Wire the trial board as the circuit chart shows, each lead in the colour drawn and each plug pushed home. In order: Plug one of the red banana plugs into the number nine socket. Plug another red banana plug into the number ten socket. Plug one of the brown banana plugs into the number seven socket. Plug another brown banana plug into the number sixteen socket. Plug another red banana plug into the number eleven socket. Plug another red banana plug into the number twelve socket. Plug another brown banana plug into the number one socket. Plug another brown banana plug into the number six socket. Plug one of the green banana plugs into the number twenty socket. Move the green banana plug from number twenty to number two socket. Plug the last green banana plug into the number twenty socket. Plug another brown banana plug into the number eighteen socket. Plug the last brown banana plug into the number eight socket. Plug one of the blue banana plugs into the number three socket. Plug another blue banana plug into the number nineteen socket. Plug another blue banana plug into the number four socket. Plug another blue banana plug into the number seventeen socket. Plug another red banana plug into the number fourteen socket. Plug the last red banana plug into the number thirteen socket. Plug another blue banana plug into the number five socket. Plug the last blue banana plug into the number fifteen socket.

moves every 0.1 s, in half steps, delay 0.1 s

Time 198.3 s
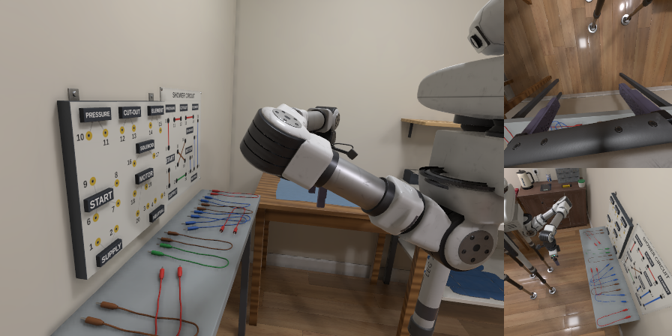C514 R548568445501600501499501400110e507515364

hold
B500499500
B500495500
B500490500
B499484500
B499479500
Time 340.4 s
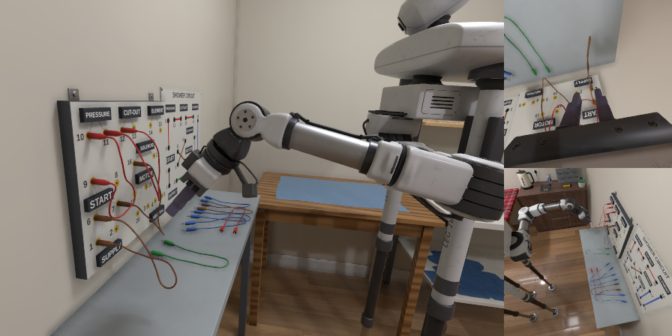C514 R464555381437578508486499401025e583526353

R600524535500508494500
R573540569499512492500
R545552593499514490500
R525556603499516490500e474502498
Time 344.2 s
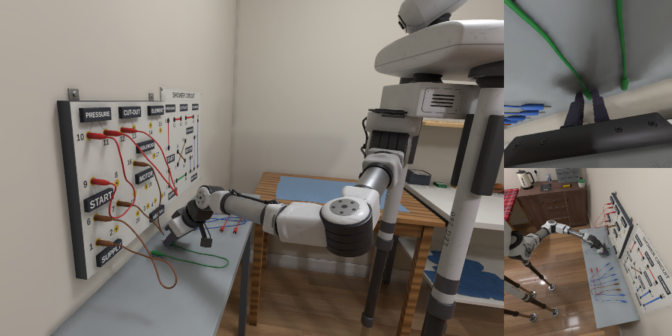C514 R440610446442576531453500412011e545554372

hold
hold
hold
R497470499
R500434500
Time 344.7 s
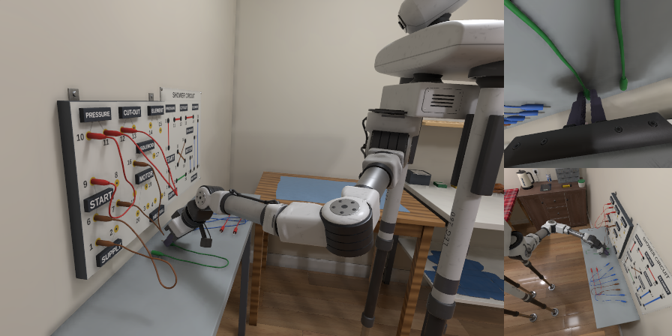C514 R440609445442576530454500411010e545554372

R503410503
R507402502e498446486
R535410497e517448475
R562426484500498500500e543462465
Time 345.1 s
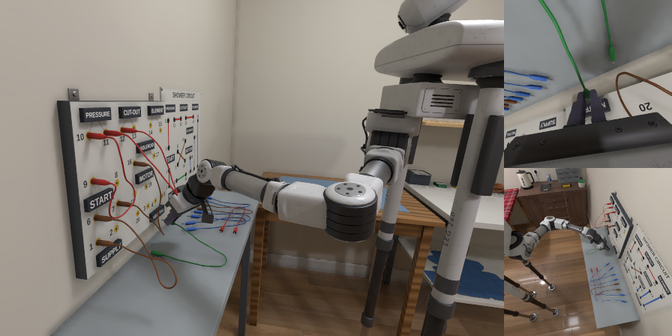C514 R441590445442576530454499411010e544545370

R564448450500482500500e562474459
R542468417499464498500e558484466
R491484408501456497500e527492485
R442494420500458500500e484494508
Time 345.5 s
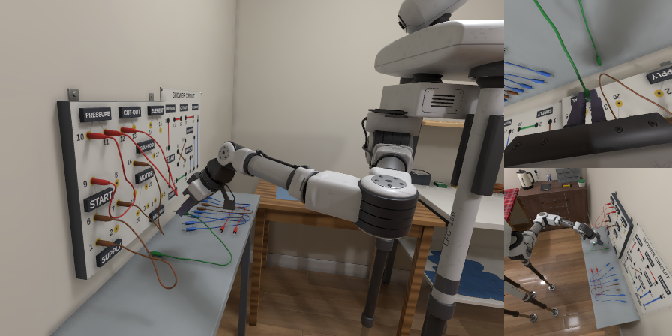C514 R452579432438576519470500405010e555539362

R427498457500474500500e460492519
R440500490500490500500e459496522
R463500504
R484500503
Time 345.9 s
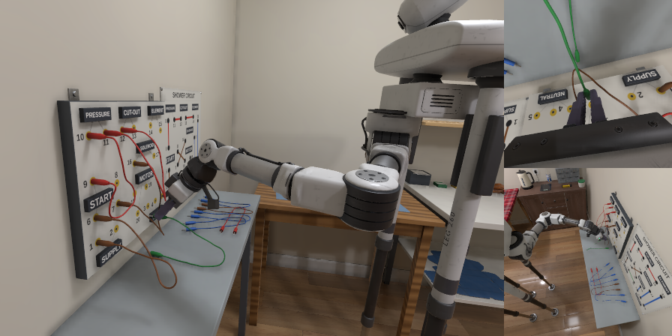C514 R438579425436577509486500401010e549538365

R494498500
hold
hold
hold
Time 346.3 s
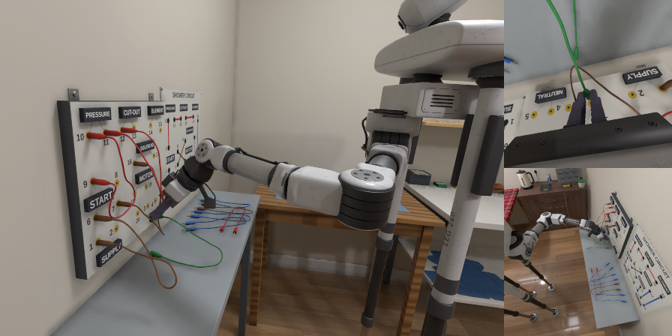C514 R437579425436576509486500401010e548538366

hold
R490496503
R479492507
R475494506
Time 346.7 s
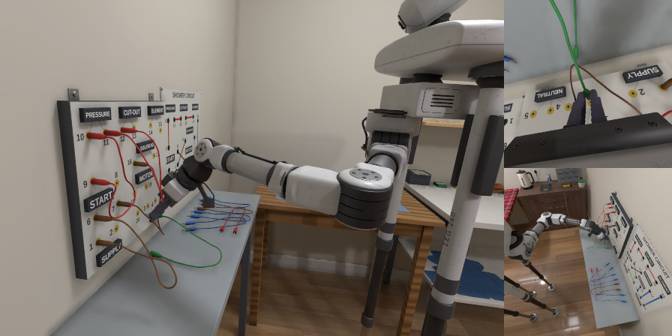C514 R436578425436576509486500401010e547538366

R476500504
R482506502
R487508500
R490504501
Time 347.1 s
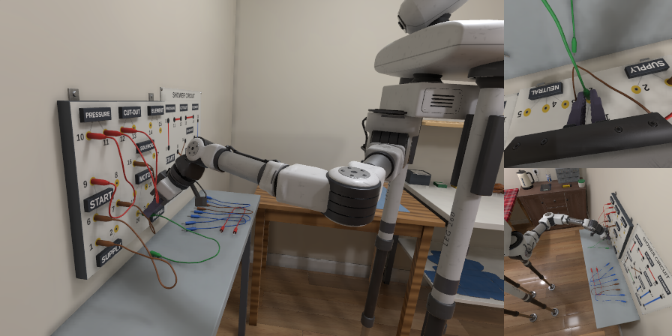C514 R431579426436577509486500401010e543538369

R492498501
hold
hold
hold
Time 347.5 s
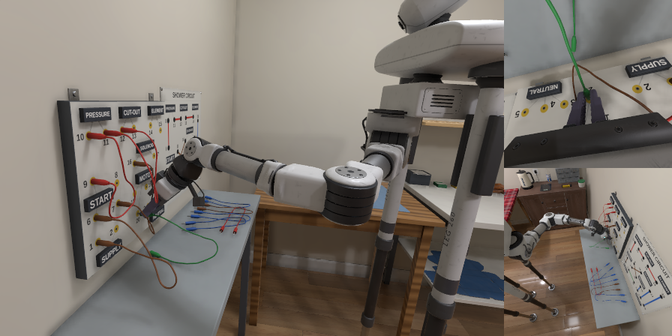C514 R430579426437577509486500401010e542538369

R490498501
R482498502501500504500
R480500502501500508500
R478500503501500510500
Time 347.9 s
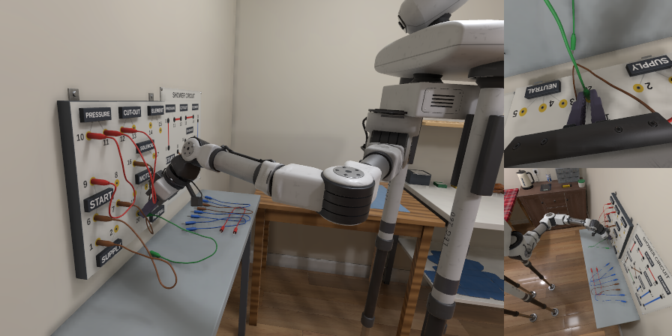C514 R428579426436576509486500401010e541538370

R478498503500500506500e488494508
R476498504501500502500e486488509
Re490500508
R475500502501500510500
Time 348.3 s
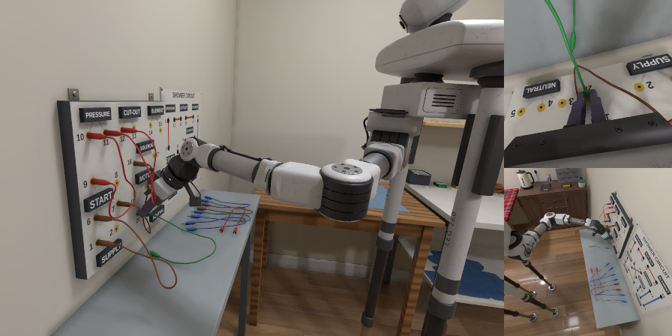C514 R428579427437577509486501401010e540537371

hold
hold
R482500502500500506500
R488498502499500503500
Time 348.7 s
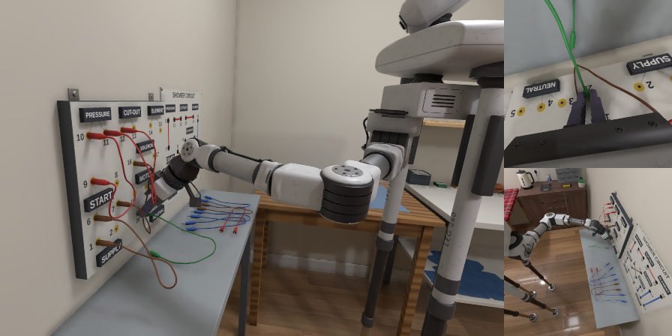C514 R428579427436576509486500401010e540538371

R496498499
R502498499500500500500
R504498499
hold
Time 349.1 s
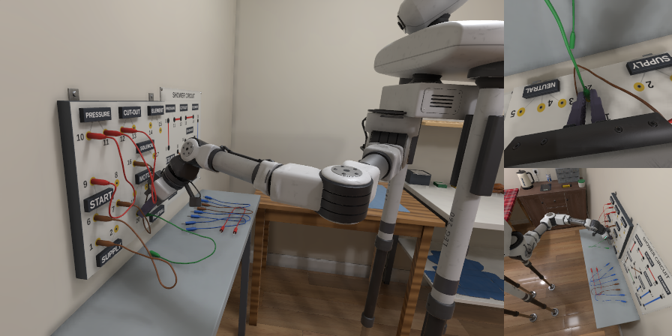C514 R428579427436576509486500401010e541538370

hold
R504498501500500500516
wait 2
R504498499499500498500
hold
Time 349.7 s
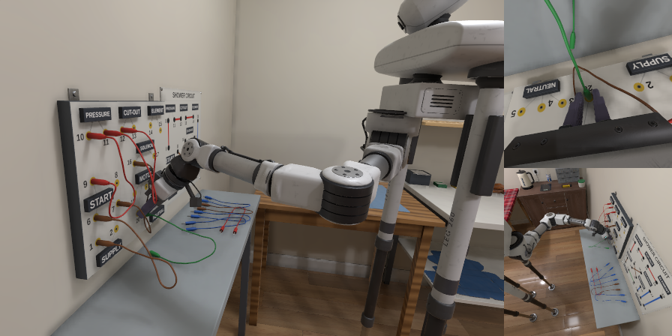C514 R428579426436576509486500401025e541538370

hold
R515488499
R539464496
R568454488e548474465
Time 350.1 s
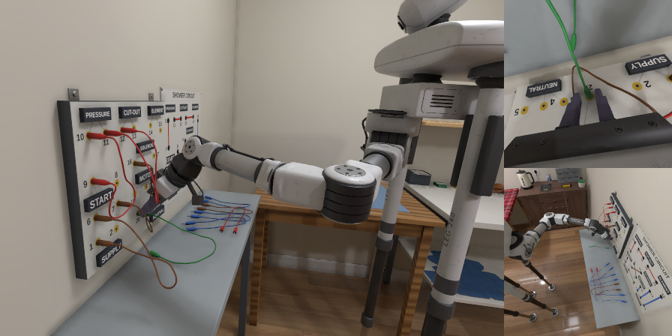C514 R430577426436576509486500401026e542537370

R598466485e570478456
R618482482e589492452
R625492482e601504454
R615516485500510500500e607522461
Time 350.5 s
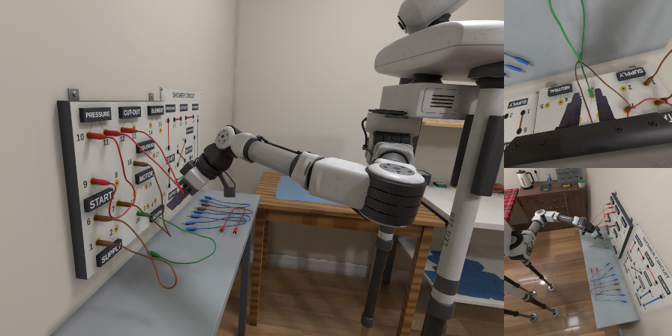C514 R452569423435576509486500401026e556534361

R597554494501524504500e607544473
R558584504502534508500e590558485
R509598514504538507500e544560500
R456588519504530505500e483546512
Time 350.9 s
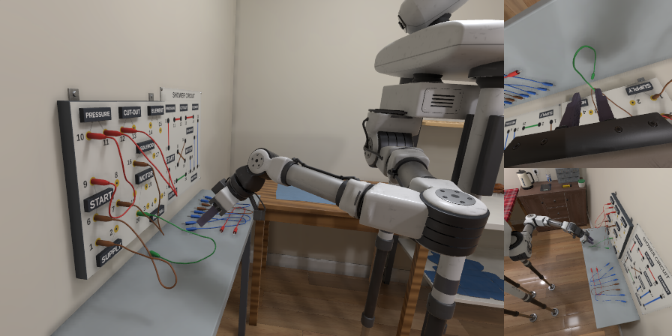C514 R469582423435573522468500405026e578542355

R409560519501514504500e428530524
R386538518e401518532
R380528518e395508539
R393522514e408506541
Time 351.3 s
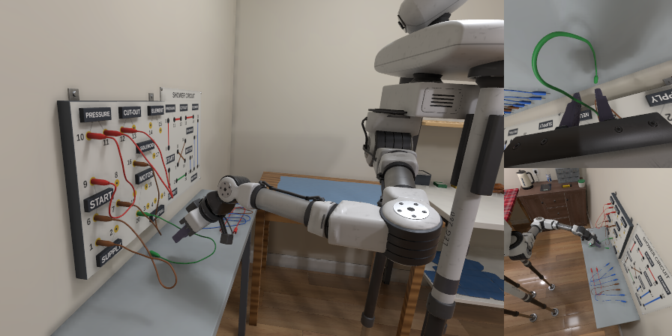C514 R449595427436571529458500409026e566549360

R416516513e432504535
R446508507e458504524
R474502504501500502500e480500511
hold
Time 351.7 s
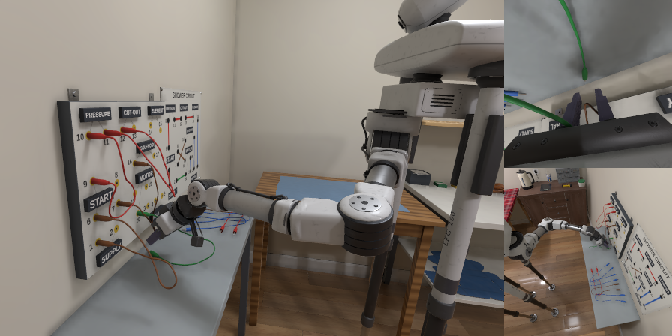C514 R434598429436572529458500409026e551550367

hold
hold
hold
hold
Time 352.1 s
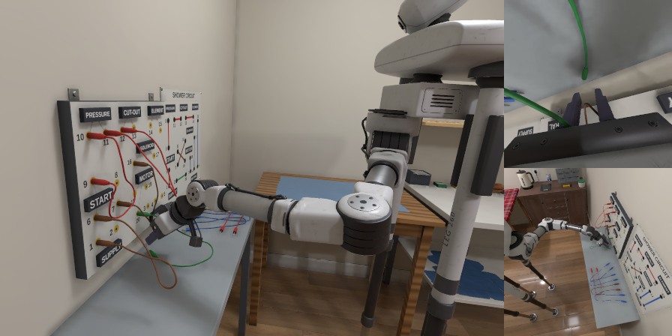C514 R433598429436571529458500409026e550550367

hold
hold
R494526502500516500500
R491550505501530502500
R493554504503524501500
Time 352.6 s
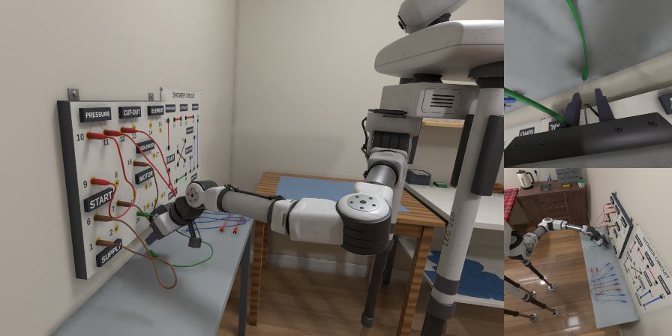C514 R433600429438571532454500411026e550551367

R499544503500512500474
R501526502500506500500
hold
hold
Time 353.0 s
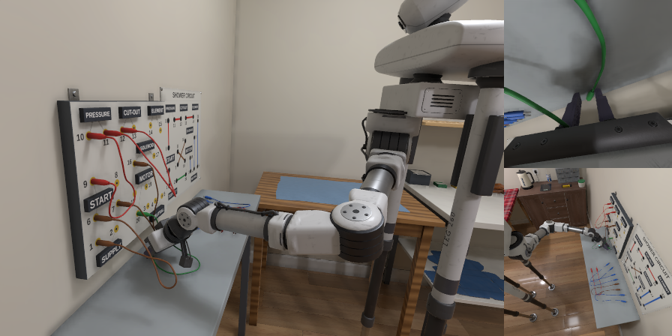C514 R432610430442570540443500418026e549555370

hold
hold
hold
hold
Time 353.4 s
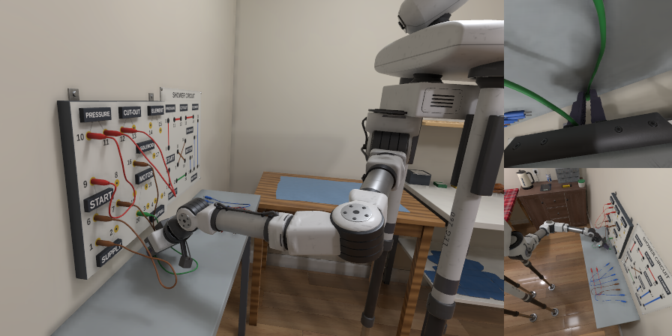C514 R433610430442570541443500418010e549556370

R499474498e496478495
R500444500e496462489
R501420502e494458489
R503414501e500456487
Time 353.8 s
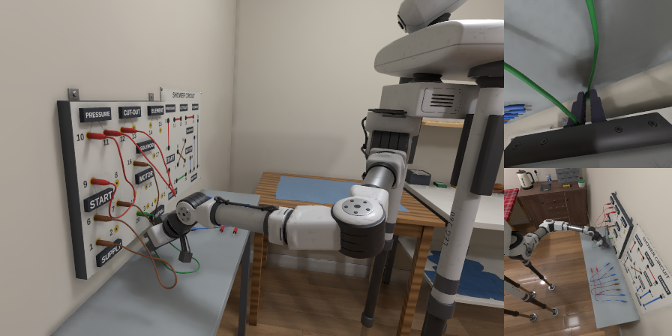C514 R432604430442570540443500418010e549551368

R515412499e509450482
R532418494500498500500
R549436469500488500500
R565446441501476502500
